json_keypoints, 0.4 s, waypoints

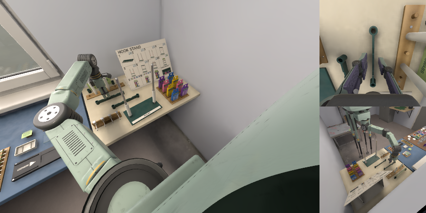R 890 -26 59, 0 0 -100, 100 -2 0, 30. Base. Camera 219 -42 591, 53 -35 -77, -56 -83 0
{"arm": {"points": [890.5, -26.1, 178.5, 865.5, -25.9, 58.5, 915.3, -26.8, 58.5]}, "base": [0.0, 0.0, 0.000]}

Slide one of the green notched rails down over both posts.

{"arm": {"points": [893.3, -25.8, 144.9, 873.4, -25.6, 24.9, 913.2, -26.4, 24.9]}}
